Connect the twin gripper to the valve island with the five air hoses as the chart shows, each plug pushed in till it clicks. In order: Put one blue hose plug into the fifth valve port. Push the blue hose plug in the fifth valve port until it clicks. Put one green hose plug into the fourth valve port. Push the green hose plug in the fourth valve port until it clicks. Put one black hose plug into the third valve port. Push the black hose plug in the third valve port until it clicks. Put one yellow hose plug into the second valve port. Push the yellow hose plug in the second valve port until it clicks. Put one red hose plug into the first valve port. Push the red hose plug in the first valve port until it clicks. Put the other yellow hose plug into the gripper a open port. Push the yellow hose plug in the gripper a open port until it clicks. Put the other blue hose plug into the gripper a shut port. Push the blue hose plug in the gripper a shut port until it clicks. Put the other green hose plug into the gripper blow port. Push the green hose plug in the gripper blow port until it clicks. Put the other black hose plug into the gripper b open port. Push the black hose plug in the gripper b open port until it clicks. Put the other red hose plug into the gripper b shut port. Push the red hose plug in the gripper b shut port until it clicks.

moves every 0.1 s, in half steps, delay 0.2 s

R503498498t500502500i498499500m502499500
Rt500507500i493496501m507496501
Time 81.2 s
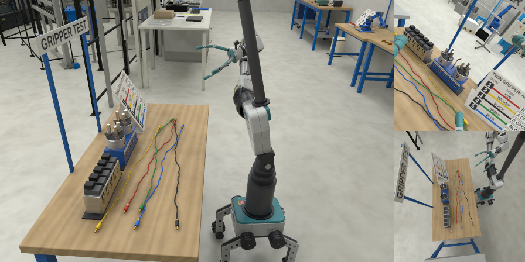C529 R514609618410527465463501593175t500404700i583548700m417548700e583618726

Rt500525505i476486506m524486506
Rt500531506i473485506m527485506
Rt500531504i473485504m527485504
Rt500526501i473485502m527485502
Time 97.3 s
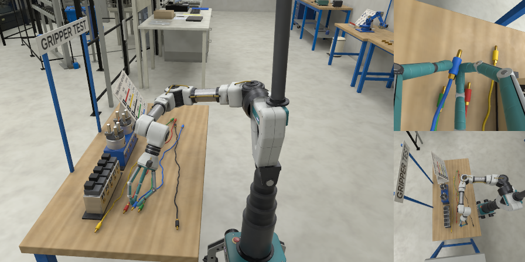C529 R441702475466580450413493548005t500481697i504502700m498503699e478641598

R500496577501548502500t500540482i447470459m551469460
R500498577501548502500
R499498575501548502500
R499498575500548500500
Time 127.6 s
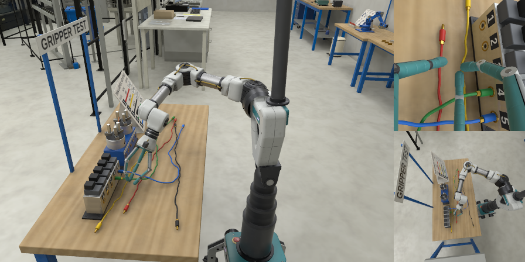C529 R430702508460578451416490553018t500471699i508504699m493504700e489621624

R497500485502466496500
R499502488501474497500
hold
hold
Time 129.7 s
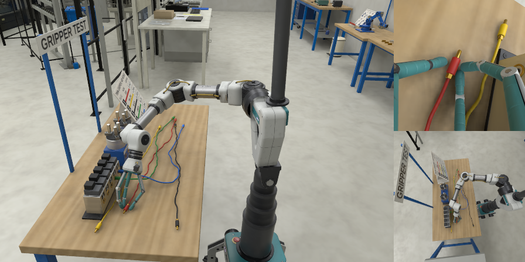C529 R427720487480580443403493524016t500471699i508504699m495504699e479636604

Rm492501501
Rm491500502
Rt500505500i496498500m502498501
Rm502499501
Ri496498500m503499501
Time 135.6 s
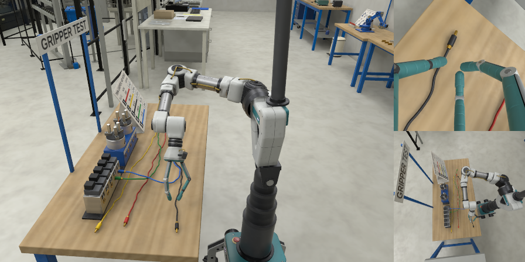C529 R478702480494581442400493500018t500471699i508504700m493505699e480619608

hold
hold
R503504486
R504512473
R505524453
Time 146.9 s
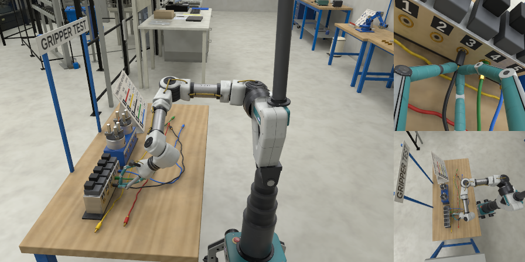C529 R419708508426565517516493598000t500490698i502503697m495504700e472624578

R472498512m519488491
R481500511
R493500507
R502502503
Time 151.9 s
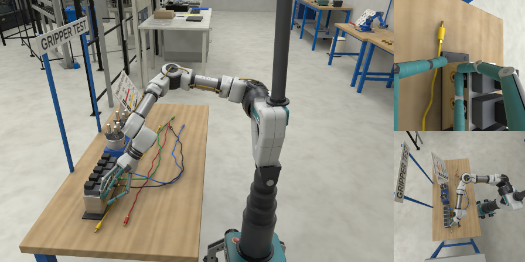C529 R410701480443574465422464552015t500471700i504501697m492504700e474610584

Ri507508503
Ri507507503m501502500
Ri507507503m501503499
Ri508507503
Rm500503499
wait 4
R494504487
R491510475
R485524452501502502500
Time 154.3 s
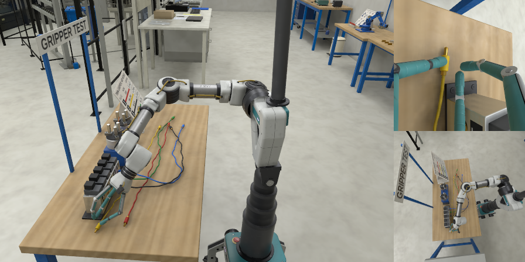C529 R406712464442574466423464553019t500471700i508503699m492505700e472620566

Rm501501499
Rm504503499
R504496499502502503500m506504500
R505492497504504507500m507504501
R508486494508506512500m506503501
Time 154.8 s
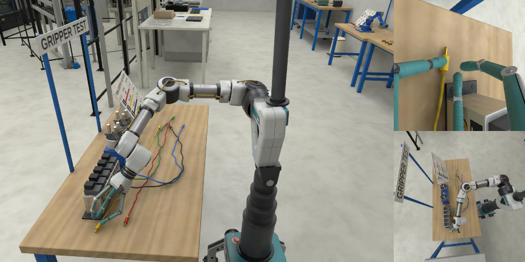C529 R406712464442574466423464553019t500471700i508503699m491503699e472620566

R509484492510508515500m502502501
R511482491511510519500m497499500
R511482491512510521500i499501500m496498500
R511480491512510521500m496498500
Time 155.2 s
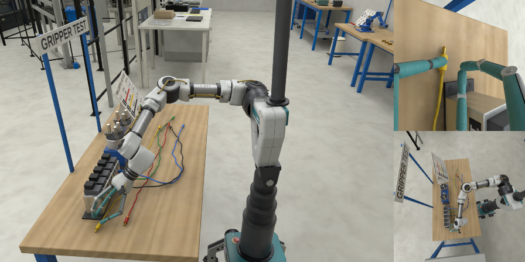C529 R406710464436571472428457554018t500471700i509503699m497507700e472617561

R511480491511510519500
R511480495512510518500
R513478501511510517500
R515468519509508513500
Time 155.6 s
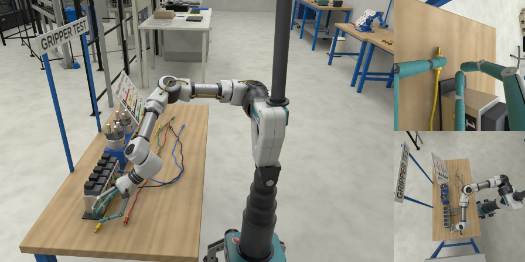C529 R406707463427565479436446555018t500471700i508504699m493505700e473615555

R522454541
R525444560
R528440570
R525446563
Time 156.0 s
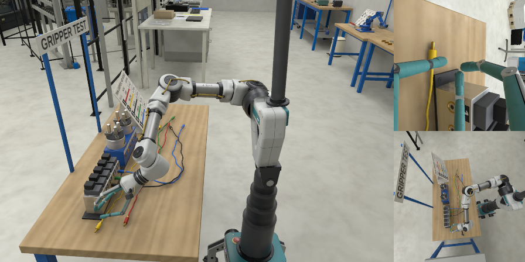C529 R408702466422560485443439554018t500471700i508504699m493505700e474611553

R520454552
R515470533
hold
hold
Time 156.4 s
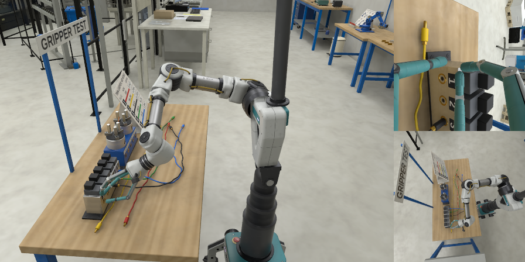C529 R412693477421560485443439554018t500471700i508504699m493505700e475603564

hold
hold
hold
R502496499
hold
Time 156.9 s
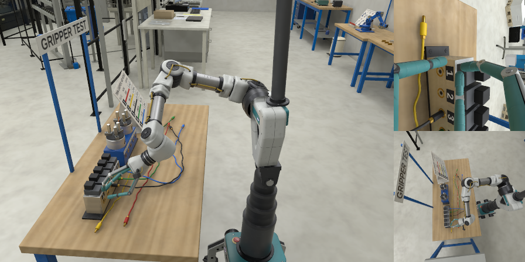C529 R413691479422560486443439554018t500471700i508504699m493505700e475601566

hold
R502498499
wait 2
R497508492498498497500
R491518482496496493500
R484536469491490487500
R478550459488486479500
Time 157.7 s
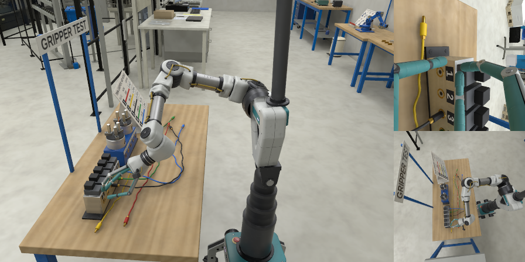C529 R413692479422561485442439555018t500471700i508504699m493505700e475602567

R473560453485484474500
R470562448484482472500e489560502
R473558453483482475500e491558501
R478550459486484478500
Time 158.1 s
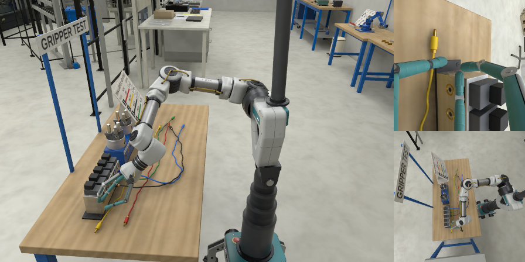C529 R409701472432569475431451554018t500471700i508504699m493505700e473608567

R484546469
R491544475494494494500
R495544482m500502500
R499540488499498498500m499502500
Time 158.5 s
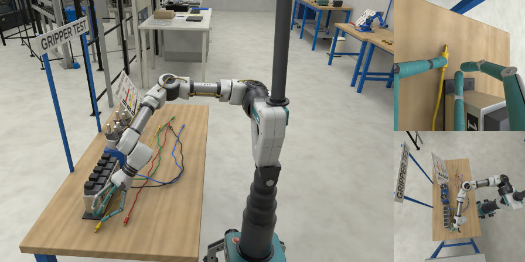C529 R406711464442574466422463551018t500471700i508504699m493503700e472617567

R503526493498498497500
R508516497497496495500m500499500
R511506498494494492500
R509502499494494487500
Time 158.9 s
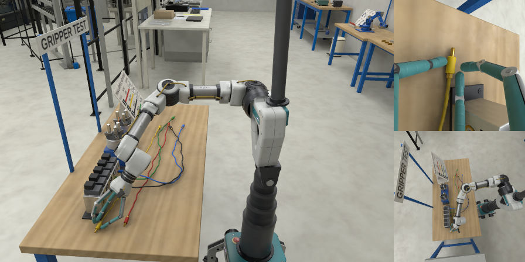C529 R406717463444574464421465550019t500471700i508504699m492505700e472622565

R511502498492492484500
R509502499491490482500m499499500
R507502500489490481500m498498500
R507500500488488479500m497498500
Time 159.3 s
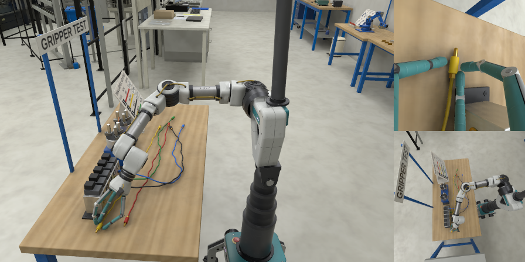C529 R407718462451577459417473549018t500471700i508504699m494506699e472625568

R504500499487488477500m499500500
R504500499486488478500m501501500
R504506499490490485500
R504510499
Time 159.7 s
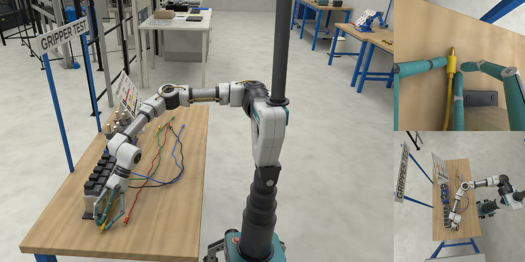C529 R409719462464579451411487544019t500471700i508504699m491504700e472631573

R503508498
Rm498499501
Rm497499501
Rm496499501
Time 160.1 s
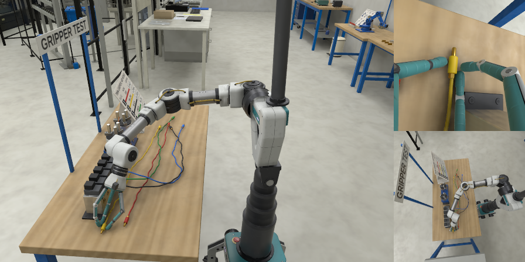C529 R410719462469579447409493541017t500471699i508504699m494505699e473637576

Rm494499502
Rm493499502
Rt500505500i496498500m503497500
hold
Rt500505500m504497500
Rt500501500i499500500m501499500
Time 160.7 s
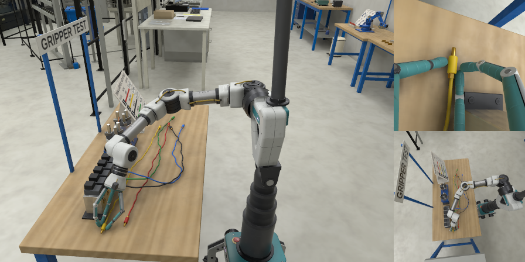C529 R410720462469579447409493541014t500473699i506503699m495503699e473638576

Rt500517495i479489490m520488490
Rt500533487i460478475m539477474
Rt500543480i449472461m551471460
R503502501i450473462
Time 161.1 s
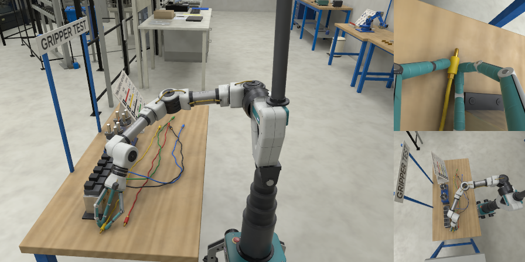C529 R410720461470579447409493541007t500478698i504500699m497502699e473638576

Ri449473462m550470461
hold
hold
R502486499500502500500
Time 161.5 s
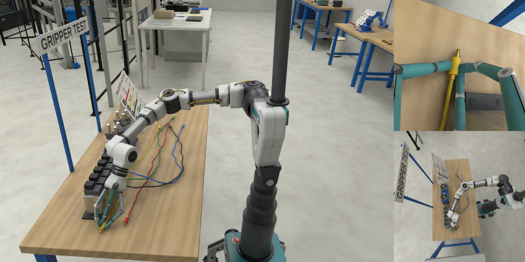C529 R410720461469579447409493541005t500481697i504501698m498503699e473638576

R503468501500506500500
R504436499500508500500t500536485i453474466m547471465
R508412502500512500500t500529489i460478474m540476473
R519408507500518500500t500527491i463480477m537477476e498416511
R529420514500524500500
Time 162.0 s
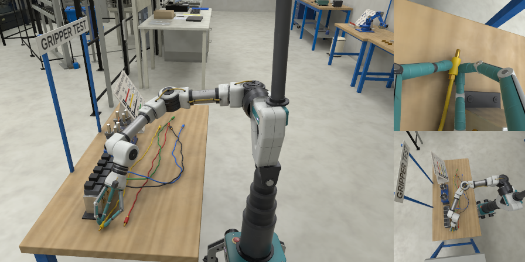C529 R410716462468579448410493544005t500481697i504501698m498503699e472634576

R540444521500534500500t500527490
R548466528500540500500t500530488i460478474m540476473
R553482532500546500500t500534486i456476470m544473469
R558488536500548500500t500538483i451473464m548471463
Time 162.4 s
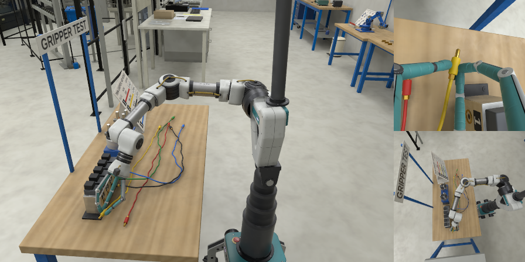C529 R413702464461579452417493555005t500480697i504501698m497502699e472619579

R560488537500548500500t500540482i450472462m550470461
R560488539500548500500
R559488538500550500500
R559490538500550500500
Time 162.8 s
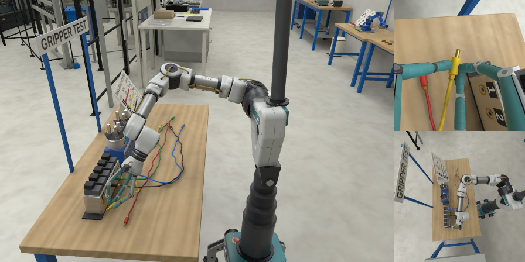C529 R421700471450578463434493575005t500481697i504501698m498503699e474607578

R560490537501550502500
R559490538501548502500
R559488538501548502500
R559488538500548500500t500535485i454475467m546472466
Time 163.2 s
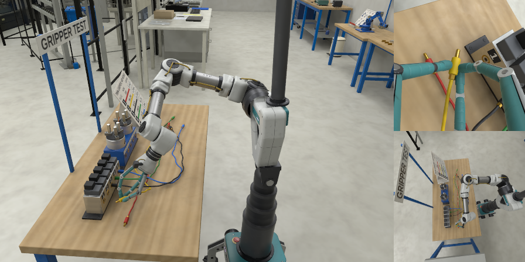C529 R431699479441578478458494591005t500481697i504501698m498503699e475602574

R559490538500548500500t500531488i458477472m542475471
R556492537500548500500t500527490i463480477m537477476e503492457
R545494532500548500500
R529498526500544500500
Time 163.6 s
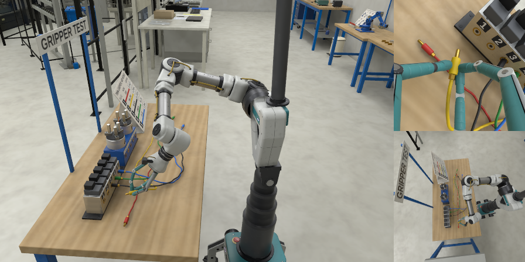C529 R440697487437578495485494599005t500481697i504501698m498503699e475600569

R496510522502536499500
R461524521502526499500
R433534515503516501500
R420538510501512502500
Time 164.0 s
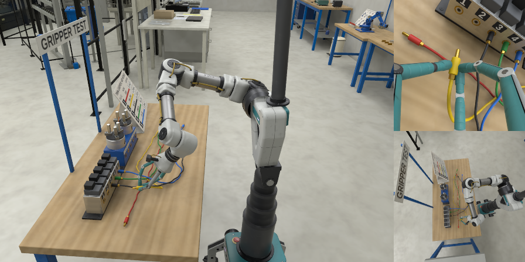C529 R444697494438578512512494599005t500481697i504501698m497503699e475601563

R417536505500508500500
R418536504500508500500
R430530503498506501500
R446524502499504503500
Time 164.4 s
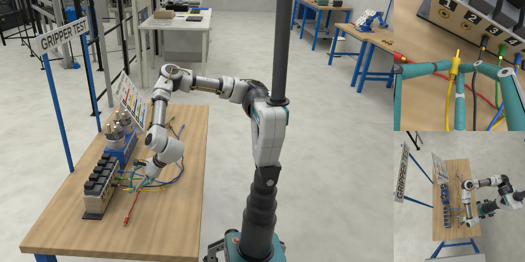C529 R433703496440578517519494598005t500481697i504501698m497503699e474606563

R468512499499502503500
R487504499
hold
hold
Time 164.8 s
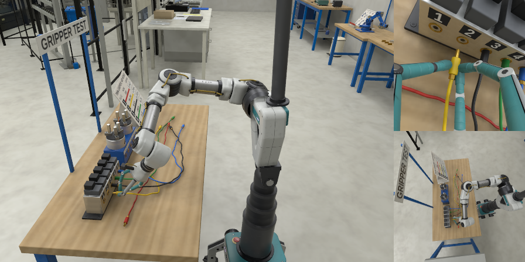C529 R423708497440578519522494597005t500481697i504501698m497503699e473610562

hold
R497496499500504500500
R490496499499508498500
R487496499499508498500
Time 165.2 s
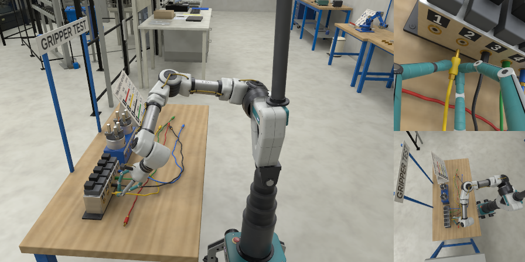C529 R422708497440577519522494597005t500481697i504501698m497503699e473610562

R486498500500508500500
R484496501
R484498501
R484498501
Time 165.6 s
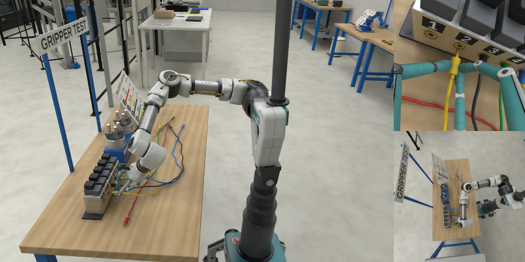C529 R420708497441578521527494596005t500481697i504501698m497503699e473611561

R486498500
R486498500
R484496501500500500500
Rt500531488i458477472m542474471
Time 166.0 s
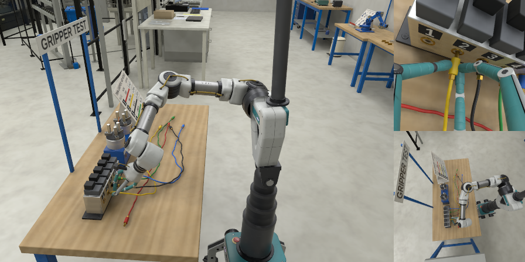C529 R417708497441578522527494596005t500481697i504501698m497503699e473612561

Rt500535485i454474467m547472466
Rt500540482i450472462m551470460
R496498501
Rt500539483
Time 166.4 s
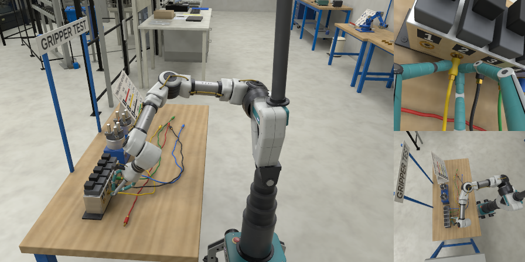C529 R415708498441578521527494596005t500481697i503501698m497503699e473612561

hold
hold
Rt500520492i466481479m535478477
Rt500491500i504503502m495501501
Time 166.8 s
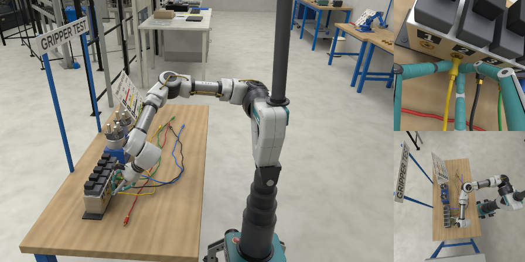C529 R415708497441578521527494596004t500482696i503501698m497503699e473612561

Rt500487500
Rt500487500
Rt500495501
Rt500503502i501501500
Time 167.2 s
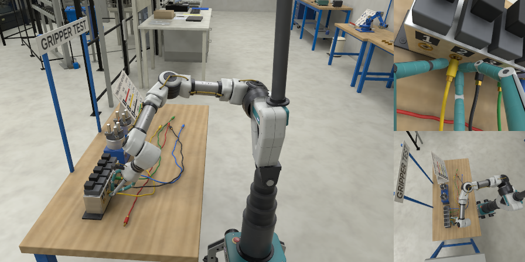C529 R414708498441578522527494596016t500471696i506503700m493504700e473612561

hold
Rt500502502
hold
hold
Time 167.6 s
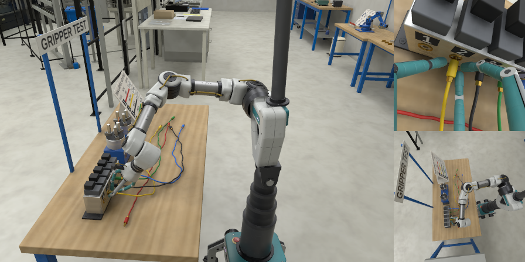C529 R414708498441578522527494596017t500471699i507504700m493504700e473612561

hold
R511498498502498503500t500502500
R519498497503496508500t500504500
R529500497503494512500t500504500
R534500497504492514500t500504500
R532502498504492514500t500504500
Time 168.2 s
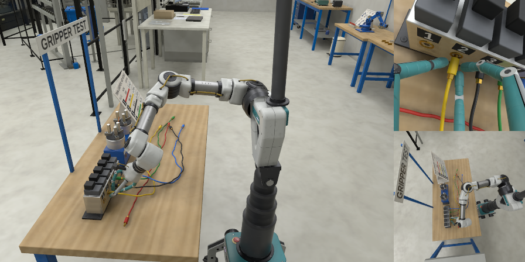C529 R416708498439576521526494596016t500474699i507504700m493504700e473612561

R528500496504492514500t500504500
R522500493504492514500t500501500i498499499m502499499
R516502492504492514500t500504499i493496497m507496497
R512502492504492514500t500509497i487493494m513493494e503498479
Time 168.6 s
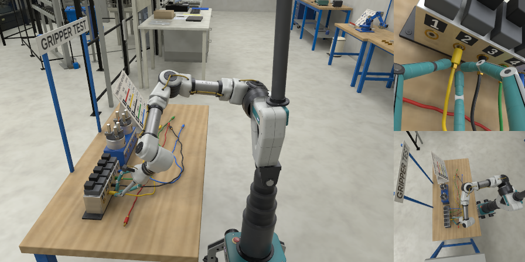C529 R421708497431570520521494597012t500479699i507504700m493504700e473610559

R510502493505494511500t500501501i502501501m498501501e502498482
R507500496503496508500t500501501e503496486
Rt500502501e501498494
Rt500504500
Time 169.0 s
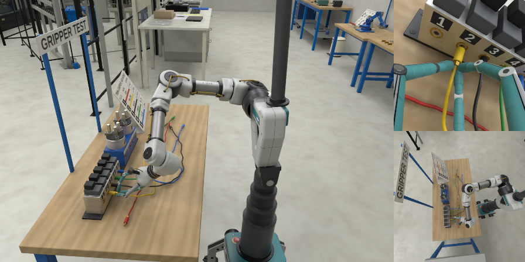C529 R422708496426565519518493598007t500482699i506502699m494502699e474610556

R501498497t500504500m500501500
R493498500t500504500
R485496503t500505500
R477496506t500505500
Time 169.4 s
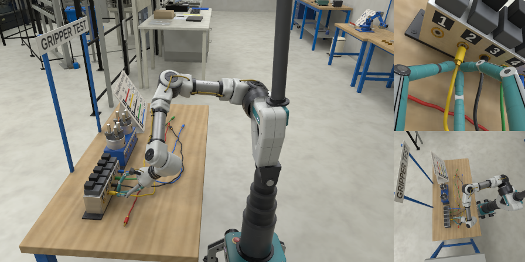C529 R422708496425564518518493598007t500486699i507504700m493504700e474609555

R473496506t500504499i494497498m506496498
R467496508t500507497i492494497m511493496
R461496509t500507497i492493497m513492495
R455496511t500508497i491493496m513491494
